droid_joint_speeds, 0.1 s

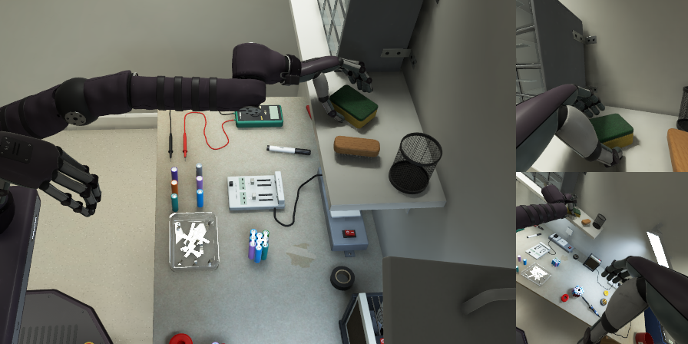R joints -19 -15 25 85 -32 91 31, 366 -193 1492, 0 0 -100, 100 0 0, 114, tips 15 -24 137, 21 109 141, 4 109 141, -13 110 136, -28 111 118. L joints -22 57 -28 37 -24 21 68, 940 160 1319, 66 -33 -68, -71 -57 -41, 75, tips 19 -1 140, 21 -91 140, 4 -91 140, -12 -91 136, -27 -92 121. Torso joints 576. Camera 593 -736 2242, 11 61 -79, 99 -9 7

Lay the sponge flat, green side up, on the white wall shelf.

[0.00, 0.00, 0.00, 0.00, 0.00, 0.00, 0.00, 0.00, 0.000, 0.000, 0.000, 0.000, 0.000, 0.000, 0.000, 0.000, 0.000, 0.000, 0.000, 0.000, 0.000, 0.000, 0.000, 0.00, 0.00, 0.00, 0.00, 0.00, 0.00, 0.00, 0.24, -0.007, 0.011, -0.001, 0.000, 0.000, 0.000, 0.000, 0.000, 0.000, 0.000, 0.000, 0.000, 0.000, 0.000, 0.000, 0.000]
